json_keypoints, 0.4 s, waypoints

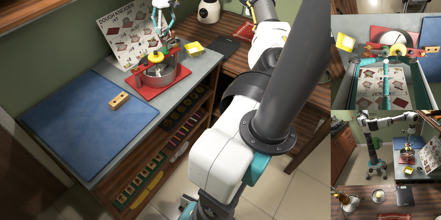R 603 -469 1072, 3 4 -100, 53 85 5, 11, tips 0 -12 198, 11 6 198, -10 6 198. Base. Camera -32 250 1677, 42 -47 -78, -78 -63 -5
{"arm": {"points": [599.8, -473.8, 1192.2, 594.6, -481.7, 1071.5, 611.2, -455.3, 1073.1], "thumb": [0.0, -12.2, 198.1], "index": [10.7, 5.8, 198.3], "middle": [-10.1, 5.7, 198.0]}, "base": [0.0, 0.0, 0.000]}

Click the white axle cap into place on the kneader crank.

{"arm": {"points": [598.6, -473.3, 1191.7, 596.4, -476.5, 1071.3, 607.0, -459.5, 1072.3], "thumb": [0.0, -3.9, 195.3], "index": [-2.2, -1.2, 193.3], "middle": [0.6, -0.1, 194.0]}, "base": [0.1, 0.1, 0.000]}
